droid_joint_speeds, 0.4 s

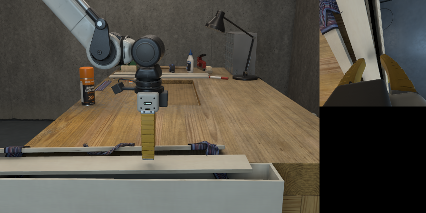R joints 7 54 137 2 91 -8, 661 -63 153, -1 4 -100, 2 -100 -4, 48. Torso joints 151. Camera 723 -872 478, -4 97 -24, 100 4 0

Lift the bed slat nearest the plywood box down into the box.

[-0.03, 0.20, -0.03, 0.10, -0.01, 0.00, 0.23, 0.000]
